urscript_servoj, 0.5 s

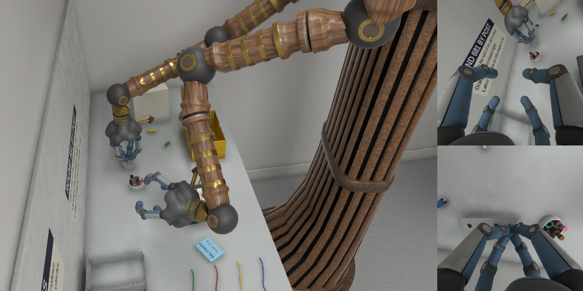R joints 3 46 -58 46 39 -78 -38, 764 -15 62, 0 0 -100, 29 96 0, 7, tips 0 -13 178, 13 0 179, 0 14 178, -14 0 179. L joints -15 70 138 104 -20 -115 -66, 610 308 198, 73 -57 -37, -63 -78 -4, 79, tips 0 50 179, 50 0 179, 0 -49 179, -50 0 179. Torso joints 581. Base. Camera 448 1104 1100, -3 -76 -65, -100 -1 5
servoj([0.0595, 0.8052, -1.0142, 0.8092, 0.6730, -1.3612, -0.6611]) # right
rq_move(245) # right
set_thumb([0.000, -0.013, 0.178]) # right
set_index([0.013, 0.000, 0.179]) # right
set_middle([0.000, 0.014, 0.178]) # right
set_ring([-0.014, 0.000, 0.179]) # right
servoj([-0.2575, 1.2166, 2.4147, 1.8087, -0.3407, -2.0048, -1.1486]) # left
rq_move(151) # left
set_thumb([0.000, 0.050, 0.179]) # left
set_index([0.050, 0.000, 0.179]) # left
set_middle([0.000, -0.049, 0.179]) # left
set_ring([-0.050, 0.000, 0.179]) # left
set_torso([0.581])
set_base([0.000, 0.000, 0.0000])

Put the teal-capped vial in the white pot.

servoj([0.0434, 0.7747, -1.0492, 1.0076, 0.6491, -1.4774, -0.4697]) # right
rq_move(255) # right
set_thumb([0.000, -0.005, 0.174]) # right
set_index([0.000, 0.000, 0.172]) # right
set_middle([0.000, 0.003, 0.172]) # right
set_ring([-0.002, 0.000, 0.173]) # right
servoj([-0.2570, 1.2157, 2.4150, 1.8070, -0.3404, -2.0038, -1.1486]) # left
set_ring([-0.051, 0.000, 0.179]) # left
set_base([0.000, 0.000, 0.0002])
